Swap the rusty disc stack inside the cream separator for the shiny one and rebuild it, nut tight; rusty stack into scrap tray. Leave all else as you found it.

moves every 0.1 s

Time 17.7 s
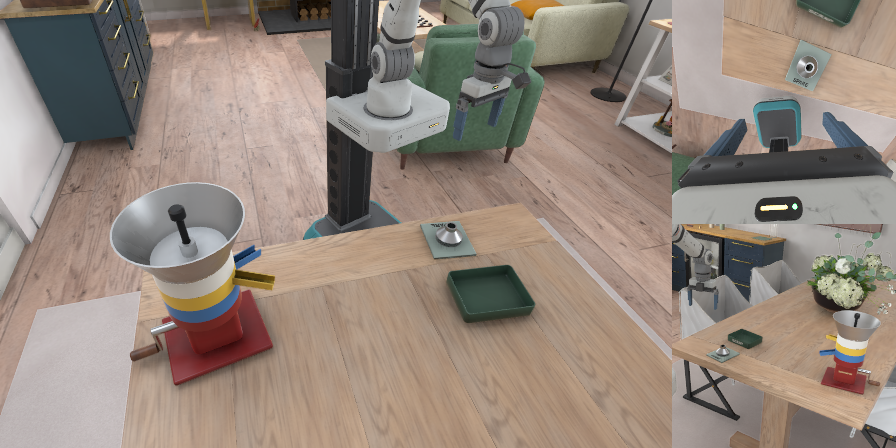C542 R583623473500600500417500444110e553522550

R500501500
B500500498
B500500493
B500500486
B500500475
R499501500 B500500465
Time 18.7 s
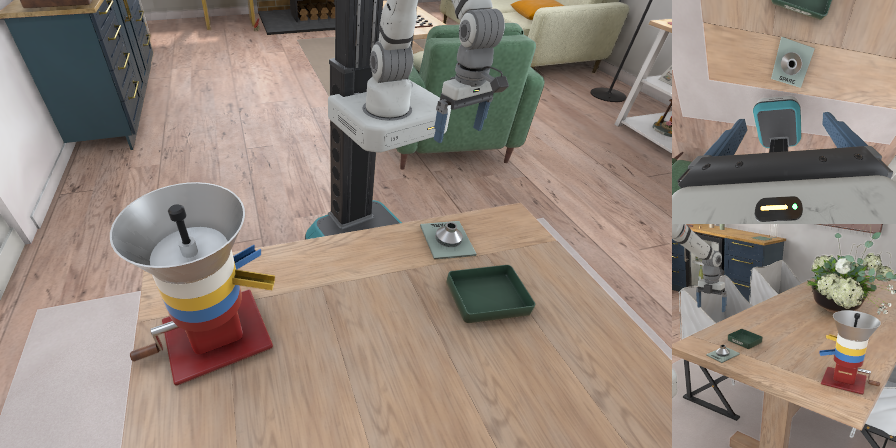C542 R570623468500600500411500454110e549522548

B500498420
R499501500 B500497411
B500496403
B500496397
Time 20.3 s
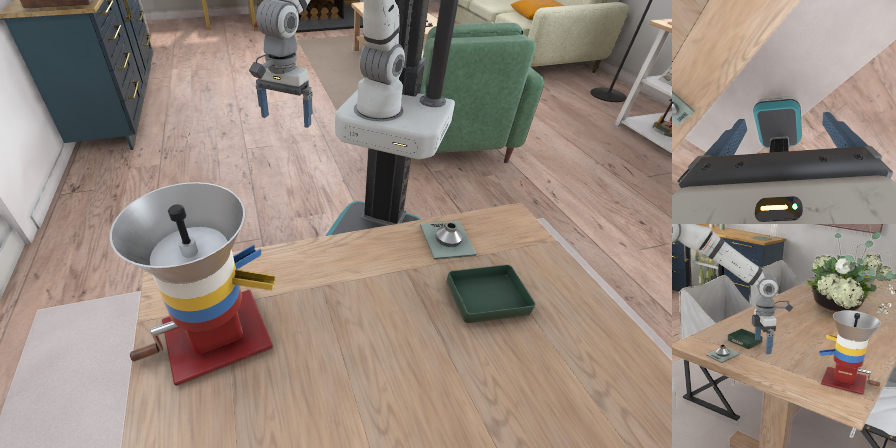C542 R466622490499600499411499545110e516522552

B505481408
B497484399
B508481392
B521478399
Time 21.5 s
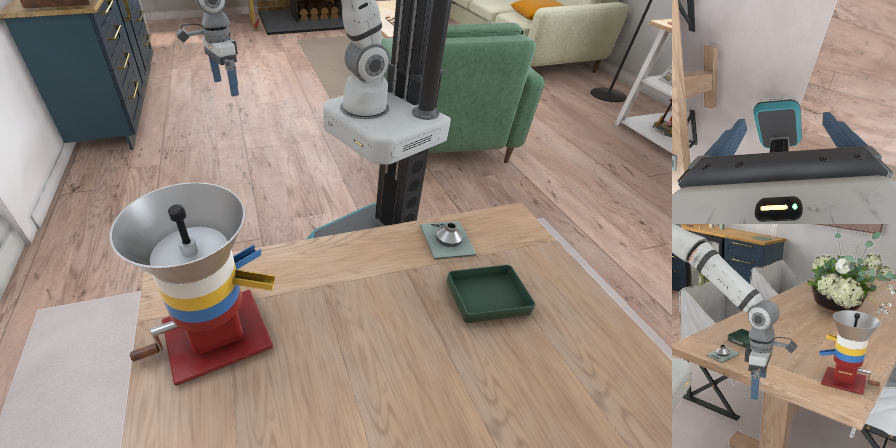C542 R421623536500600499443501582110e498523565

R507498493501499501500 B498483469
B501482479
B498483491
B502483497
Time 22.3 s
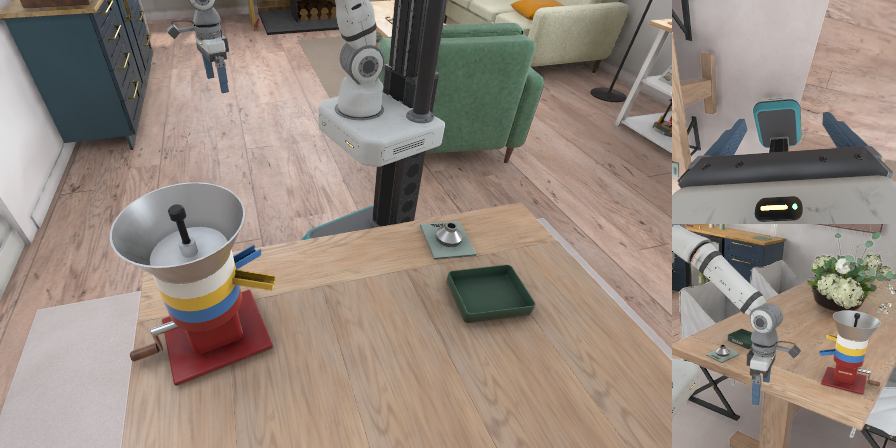C542 R414622538499600499448500585110e490523563

B537488571
B542489582
R504497506 B547491591
B548495595
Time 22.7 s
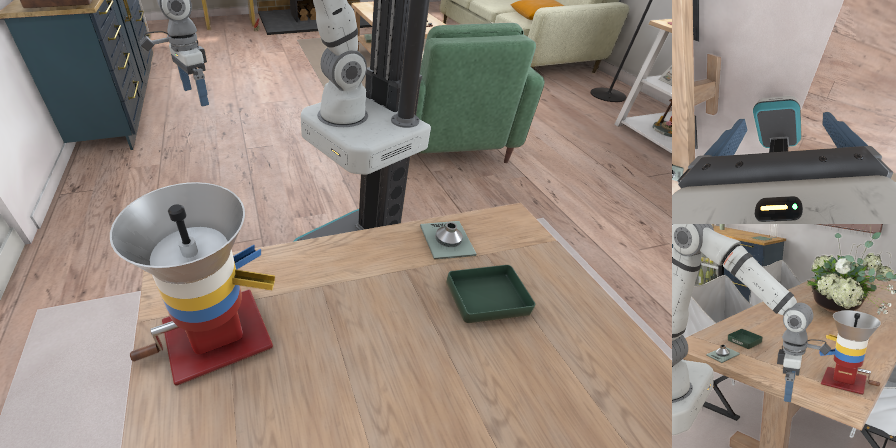C542 R403623517500600500440500580110e478522550

R501502496500499500500 B550498600
B552500604
B554503602
B553505597
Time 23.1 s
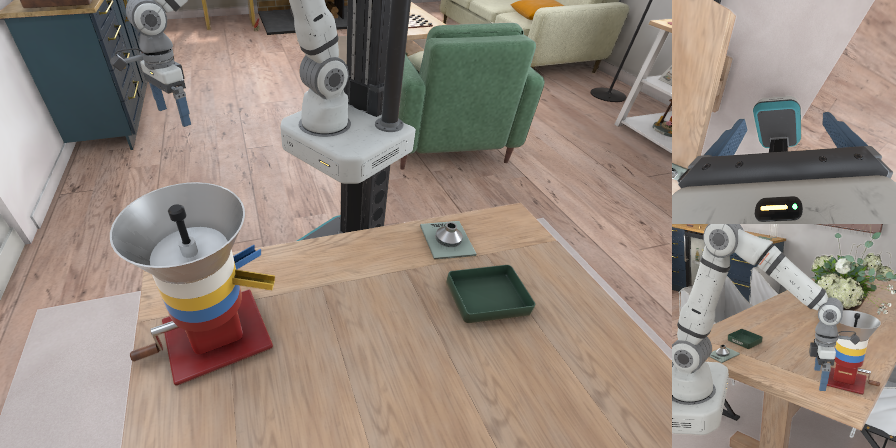C542 R397623486500600500427500569110e466522531

B549506592
B547509581
B543511568
B537511556
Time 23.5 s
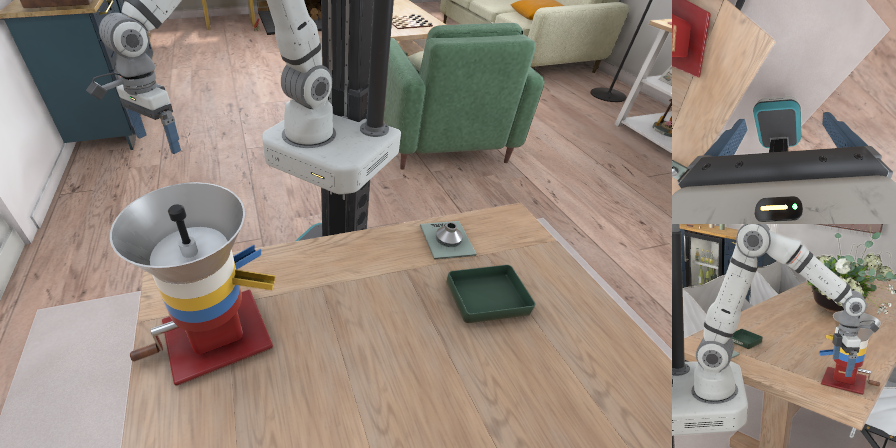C542 R399623454500600500416500554110e458522512

B531513539
R500501500 B523515517
B514515505
R499500504500501500500 B507516493
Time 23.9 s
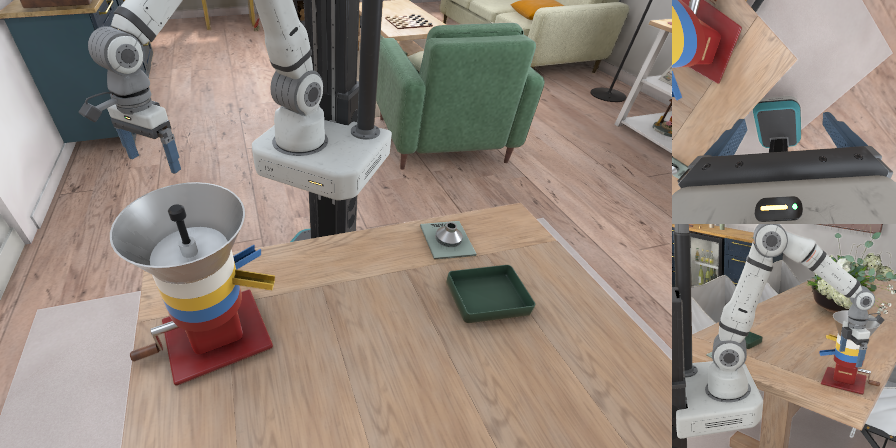C542 R403623437500600500411500545110e456523501

hold
hold
hold
hold
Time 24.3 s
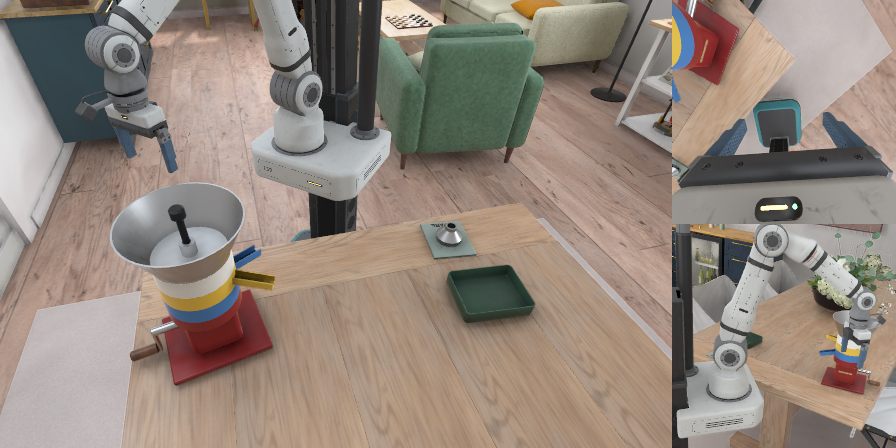C542 R401623438500600500412500547110e455522501

hold
R503492496500500500460 B500500500
R506483489500500500460
R513475477500500500460
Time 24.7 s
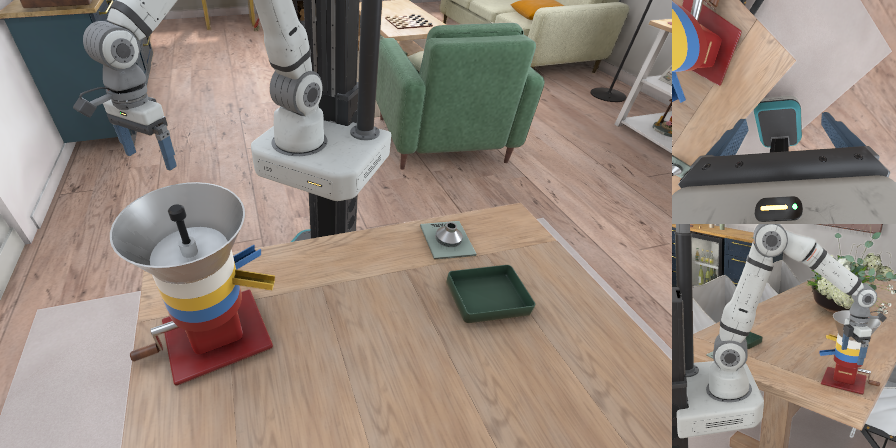C542 R402620436500600500412500547102e456522501

R519474468500500500460
R524475460500500500460
R526477457500500500460
R526479456500500499467
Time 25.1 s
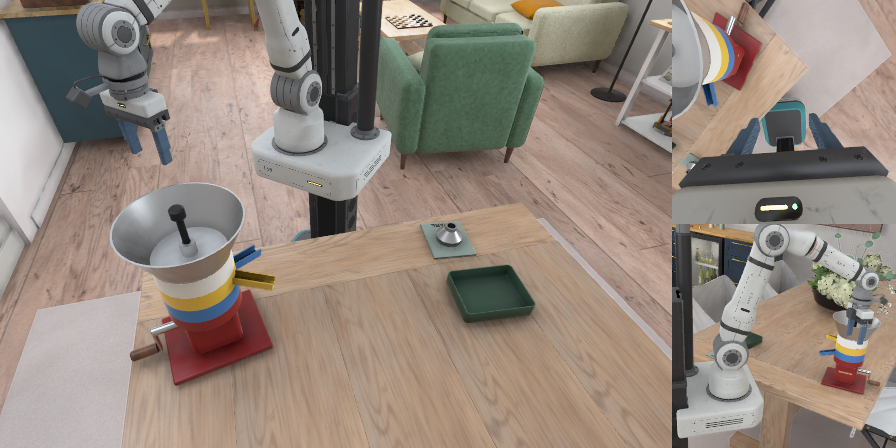C542 R411609421499600500412499547066e458523497

R526480455
R526482455
R527482455
R527483455
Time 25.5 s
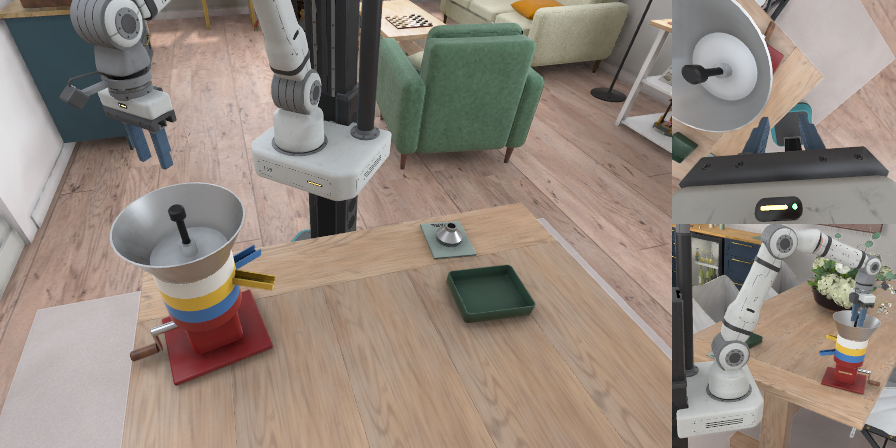C542 R421601403500600501412500547042e458526487

R527483454
R526485454
R525487456
R521492464
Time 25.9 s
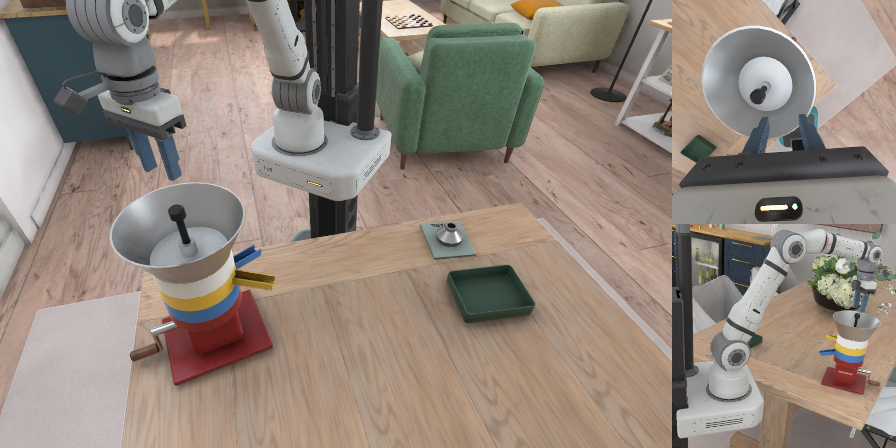C542 R432594385500600501412500547042e459532474

R516498474
R508501487
R503501495
hold
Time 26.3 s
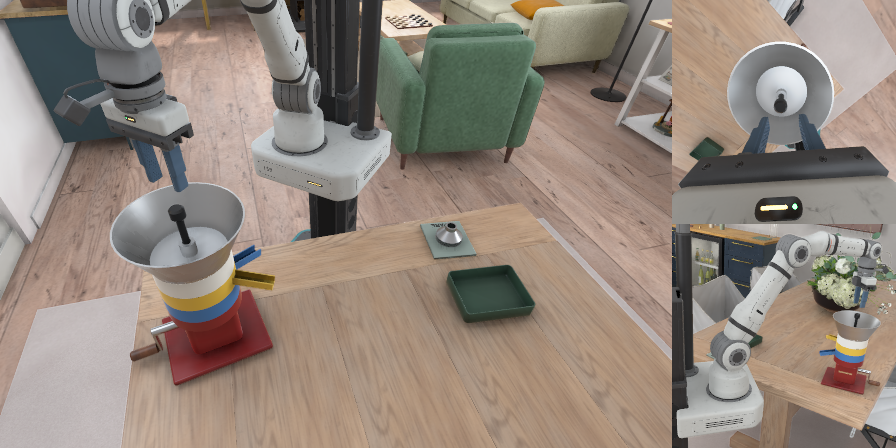C542 R436593378500600500412500547042e459535468

R500501501
hold
R500504498
R501510494500500501500
R501521492
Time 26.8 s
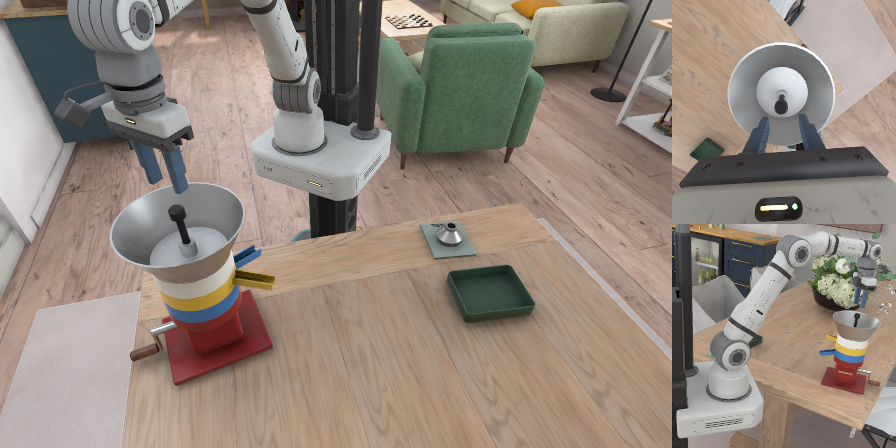C542 R436595377500600500412500547042e459536467

R501532495
R500540500
R500544501
R501544501
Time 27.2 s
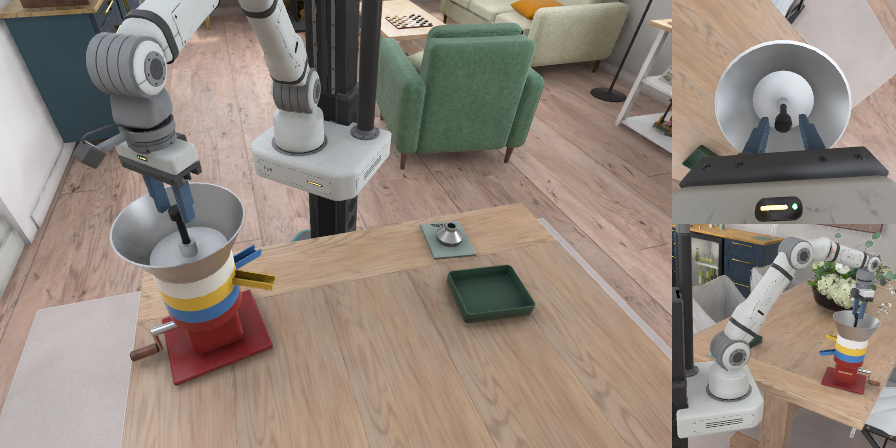C542 R436609376500600500412499547042e459537465

R501542500
R500533500499500500500
R500523500
R500513501500500500480
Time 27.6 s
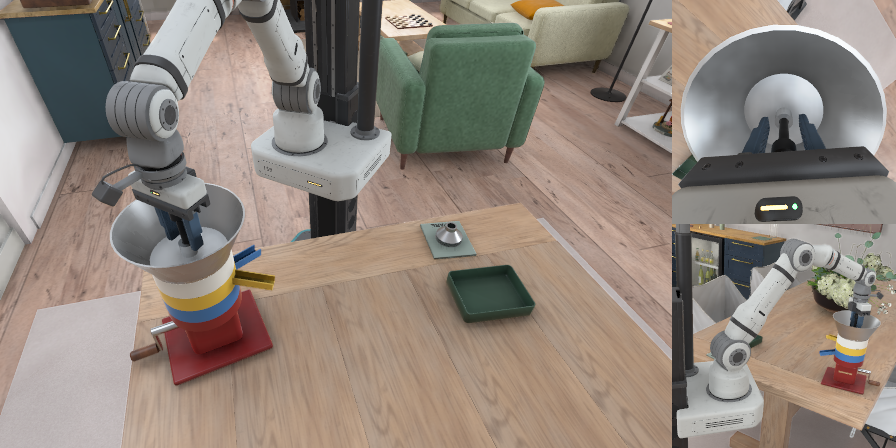C542 R437622376500600500412500547042e458539463

R500507501500500500500
R500503500
hold
hold
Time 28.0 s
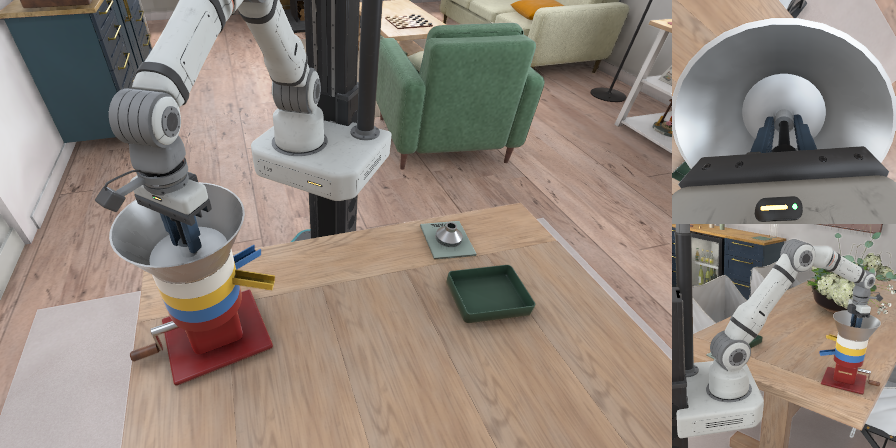C542 R437624376500600500412500547027e458539462

hold
R500501500500500500492
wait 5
R500502500
hold
hold
R500497500
R500493500
R500489500
R501488501
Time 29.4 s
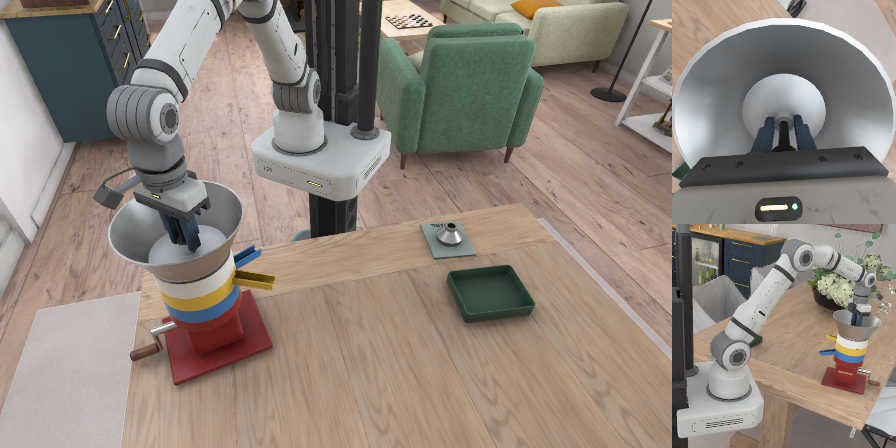C542 R436623376500600500412500547027e458539463

R501490501
R500495500
hold
hold
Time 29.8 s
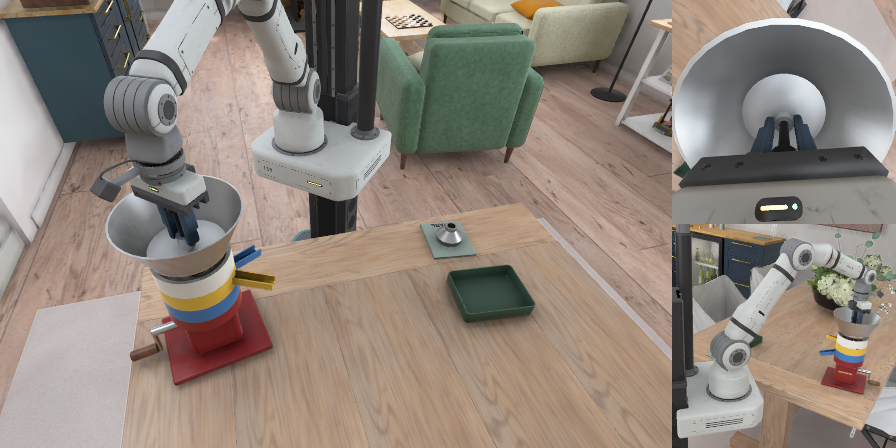C542 R437620376500600500412500547027e459539463

hold
R508496506
R517493513
R530491523
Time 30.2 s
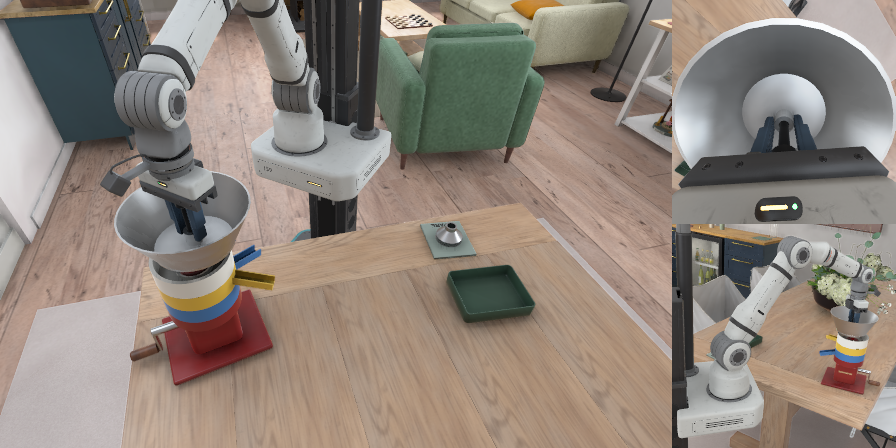C542 R439619378500600500412500547027e460537466

R539493531
R545496535
R547498536
R547499536
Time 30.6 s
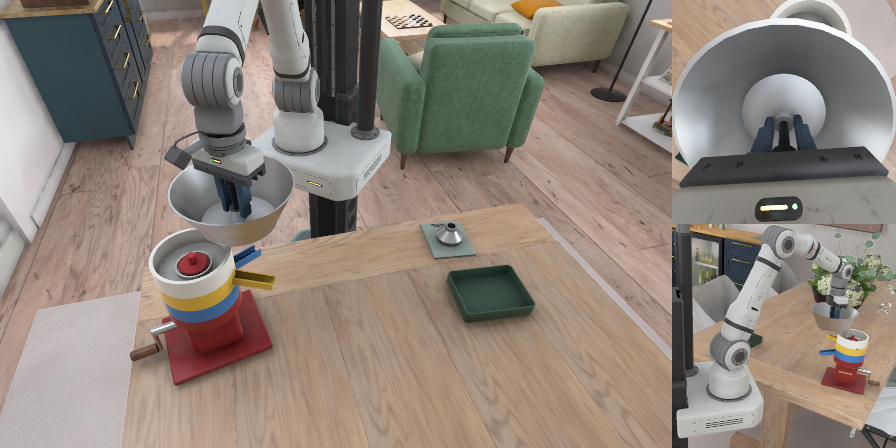C542 R459617392499600499412500547027e468529478

R546501536501500499500
R546507535
R544514534
R541525531
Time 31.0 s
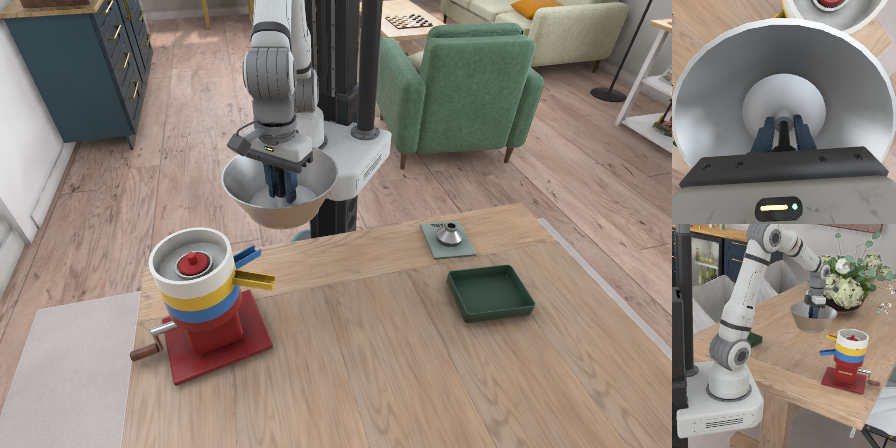C542 R477621406500600500412500547027e473524489

R536533528
R530543524
R525548519
R520552515
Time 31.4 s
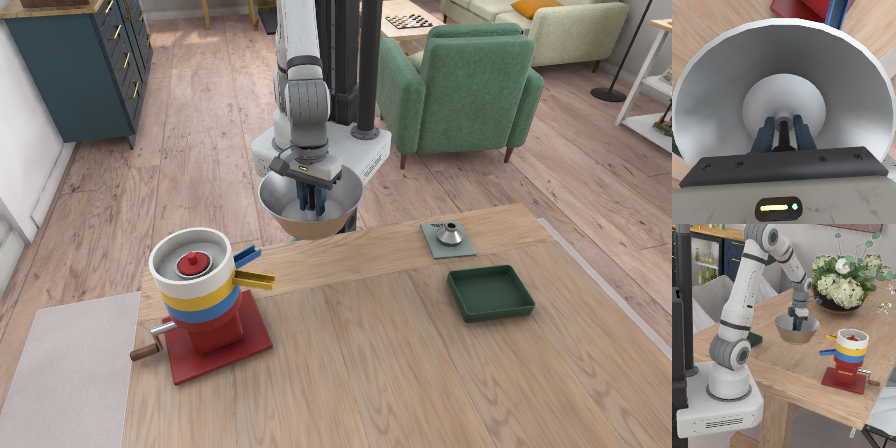C542 R488636414500600500412500547027e477524489

R515554512
R511556509
R508557507
R506557504
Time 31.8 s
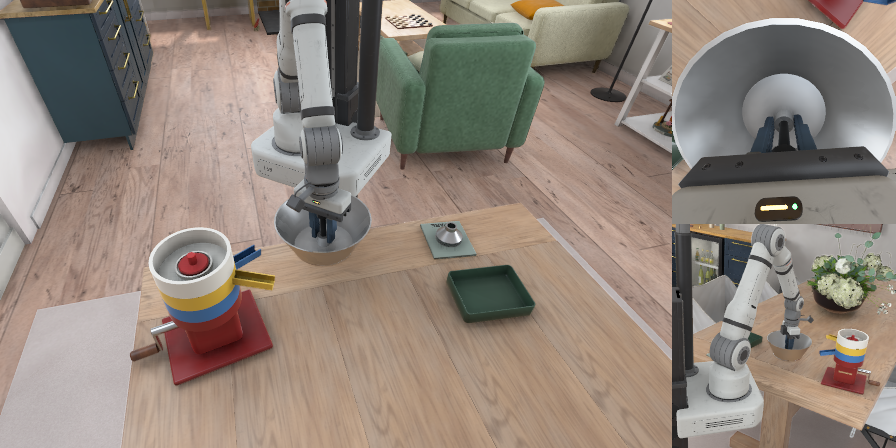C542 R493662418500600500412500547027e482530476

R503556503
R502549502
R501540502
R500527501
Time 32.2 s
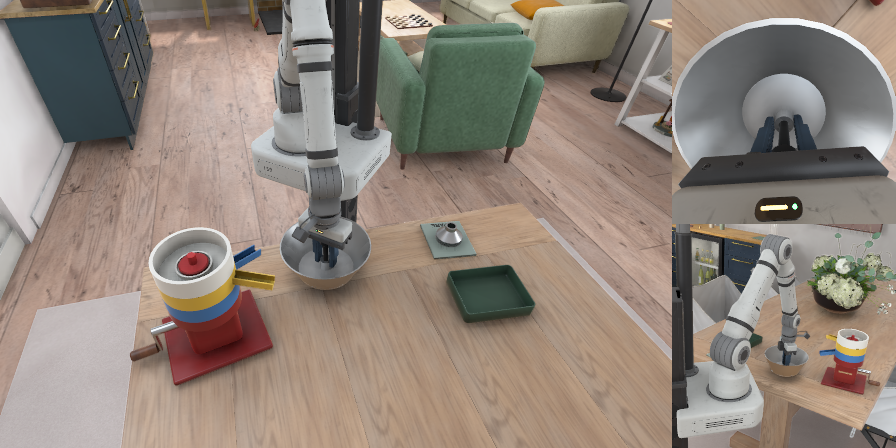C542 R494681419500600500412500547027e485540461

R499517501
R500507500
R500503500
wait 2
R500500500
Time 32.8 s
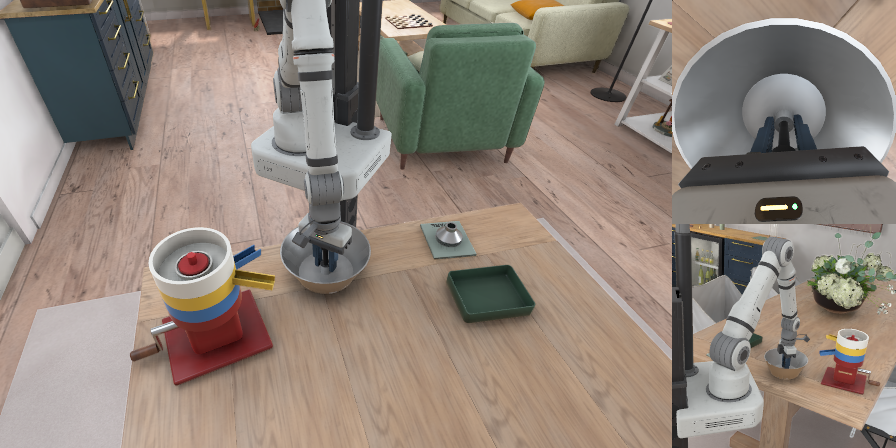C542 R494683419500600500412500547027e486542458

hold
hold
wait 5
R500501500500500500513
hold
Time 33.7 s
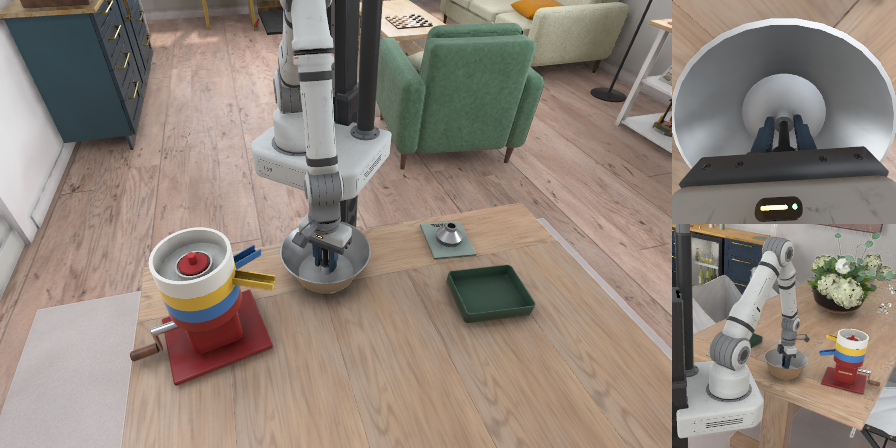C542 R494683419500600500412500547027e486542458

hold
hold
R500499500
R500491500
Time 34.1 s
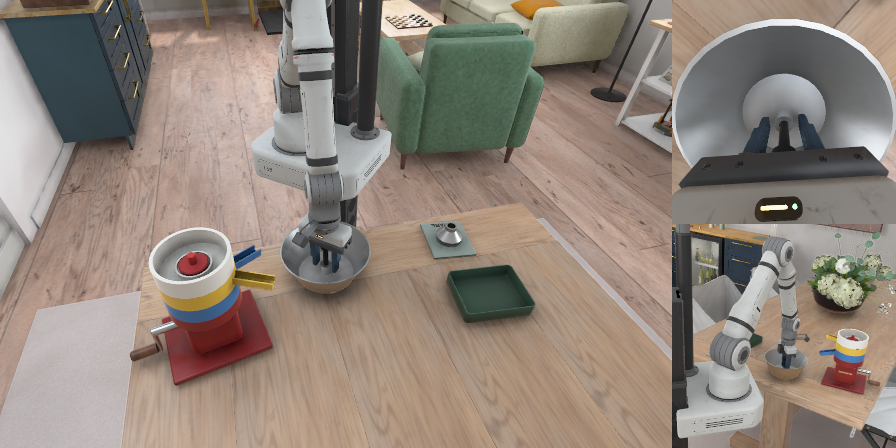C542 R494683419500600500412500547040e486542459

R500481500
R500465501
R500454501
R499449499
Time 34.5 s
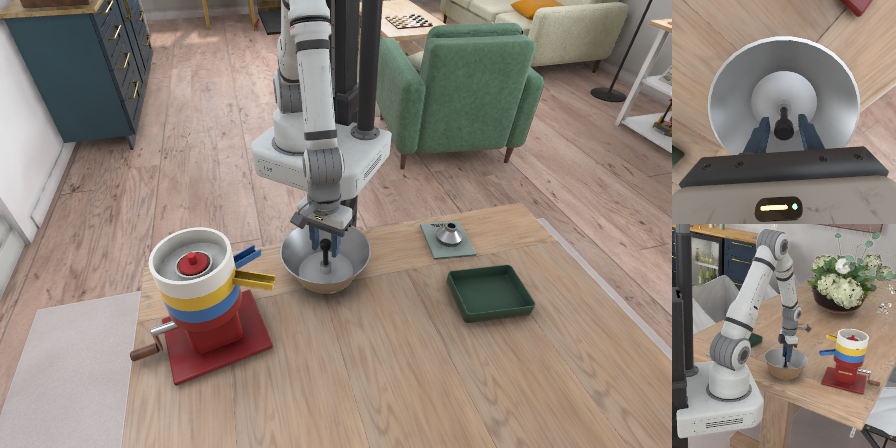C542 R494668419500600500412500547040e484535468

R495451496500500501536
R486454489
R477457483
R470461477
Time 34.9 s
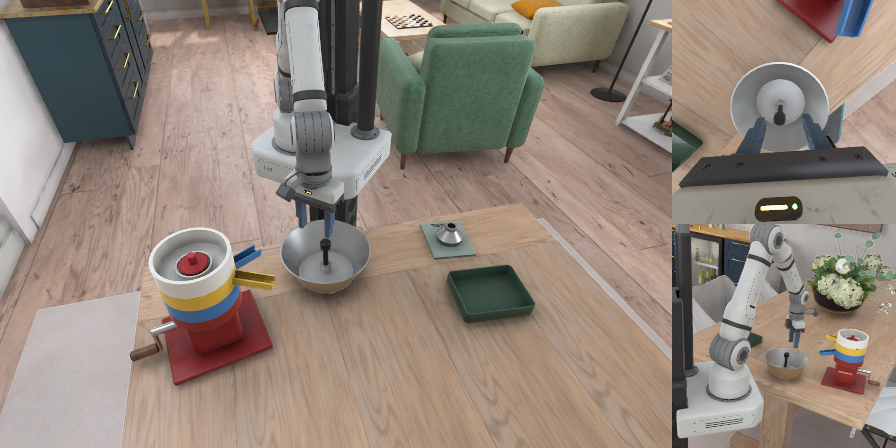C542 R487649414500600500412500547057e479528480

R467465475
R466467473
R464468473500500500500
R463470472
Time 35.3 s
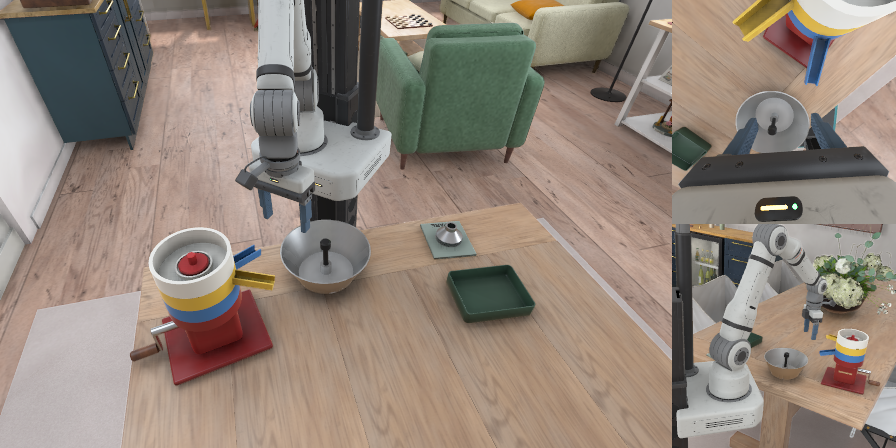C542 R473635403500600500412500547076e474527482

R462472471
R461475470
R460478469
R459483468
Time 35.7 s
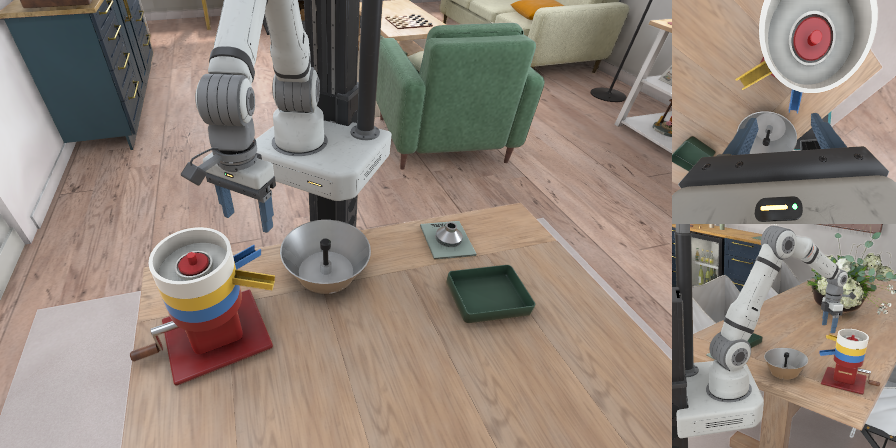C542 R460626393500600500412500547076e468529477

R458489468
R457497467
R458502469500500500500
R467508475
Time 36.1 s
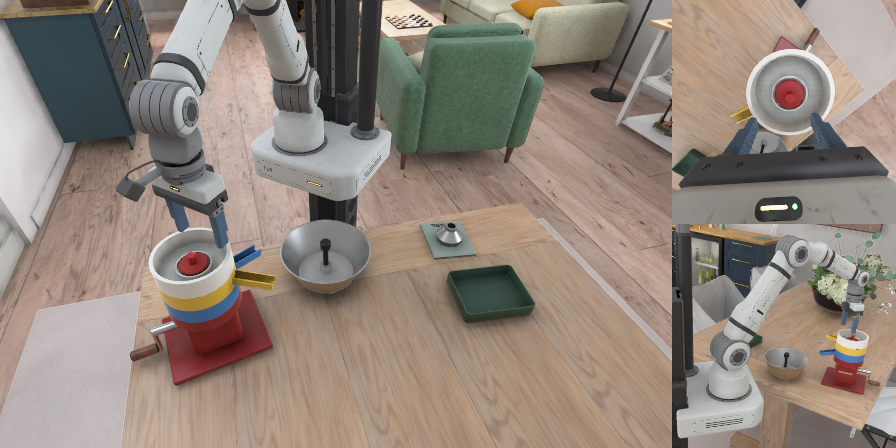C542 R441623379500600501412500547076e461536466

R478510484
R490508493
hold
hold
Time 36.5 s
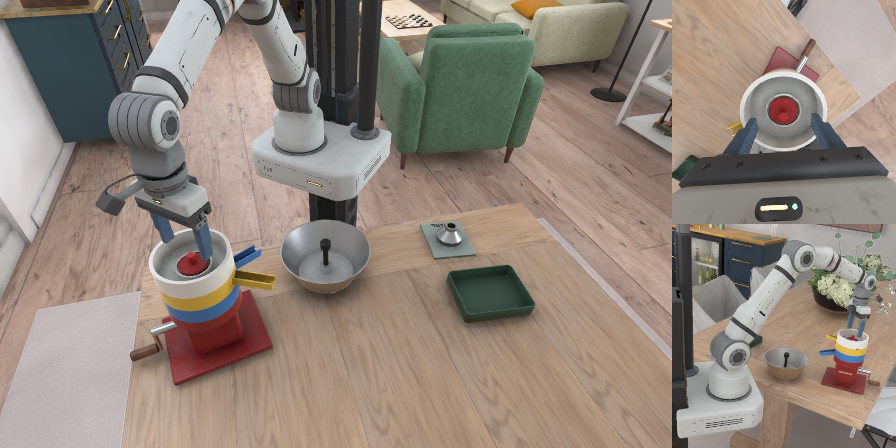C542 R437625376500600500412500547076e458540462

R501501500
hold
R500502500
R500506500
R501512500
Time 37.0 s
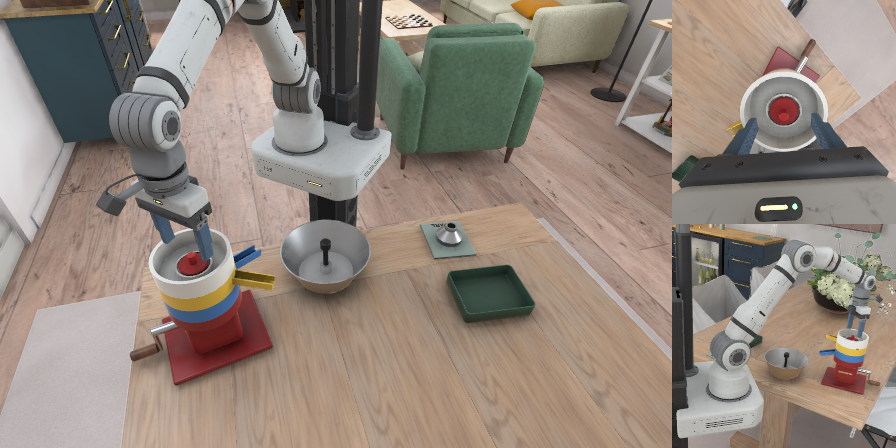C542 R437626376500600500412500547076e458540462

R501520500
R500523500
R500521500
R500515500
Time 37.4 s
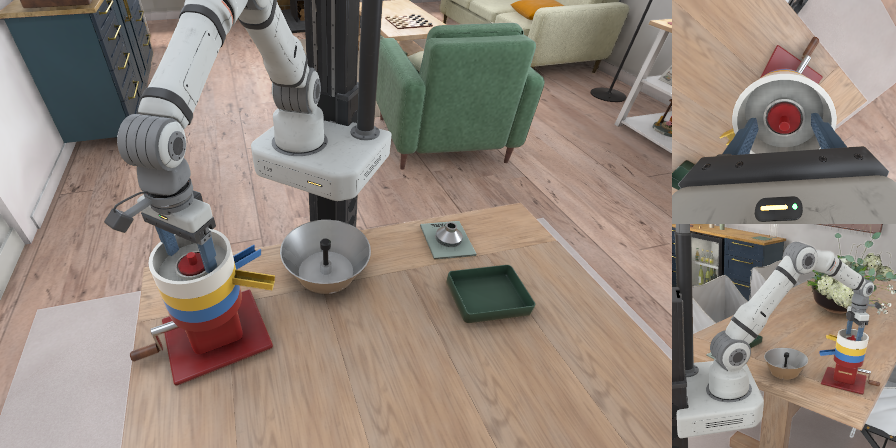C542 R437634375500600500412500547076e458542459

R500510500
R500508500499500500494
R500506500
R500504500500500500500
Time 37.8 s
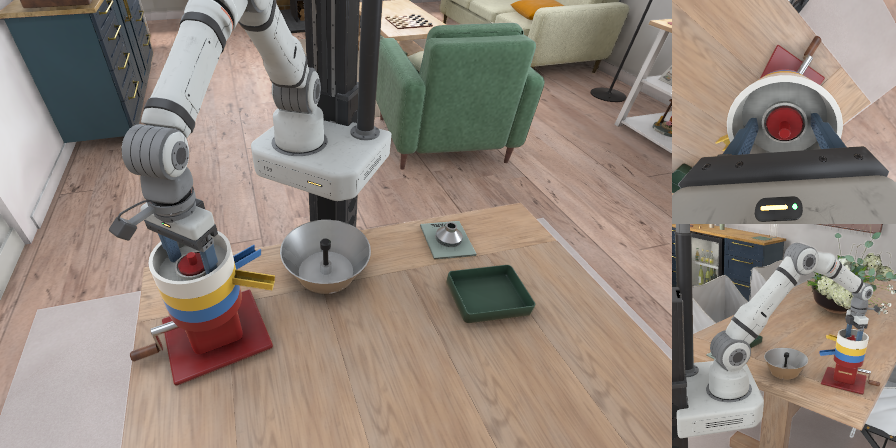C542 R437637375500600500412500547071e457542459

R500502500500500500494
hold
R500501501500500500494
hold
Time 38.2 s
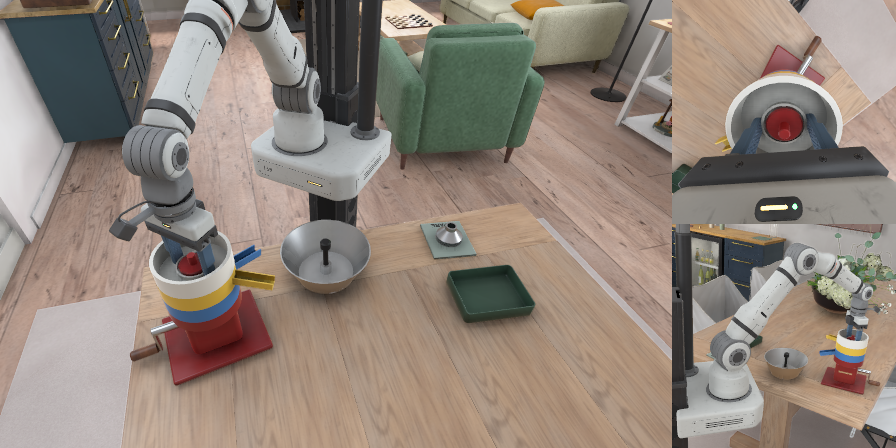C542 R437637375500600500412500547062e457542458

R500501501500500500494
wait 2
R500500500
R500496500
R500492500
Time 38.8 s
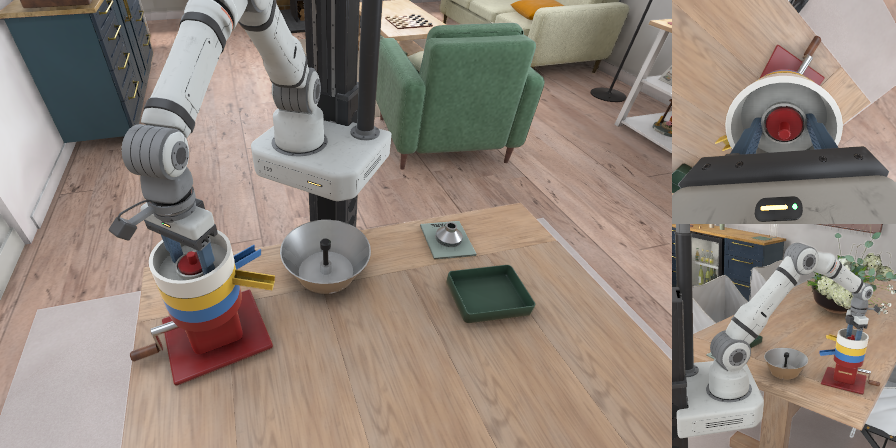C542 R437637376500600500412500547062e457542459

R500489500
R500489500
R500492500
hold
